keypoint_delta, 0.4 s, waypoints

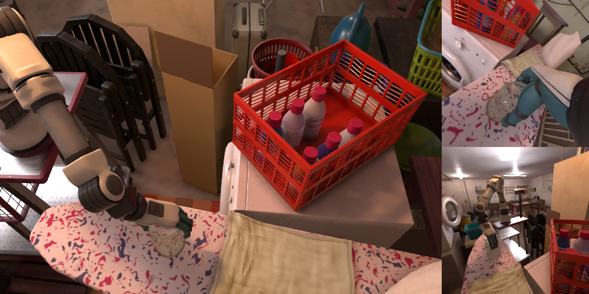R -147 823 365, -5 100 -3, 100 5 7, 84, tips 15 -5 124, 21 92 125, 4 96 125, -12 96 121. Camera 930, -1 80 60, 100 1 0

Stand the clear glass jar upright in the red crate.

R500500500505500500496500500t500499500i500501500m500492500r500492500
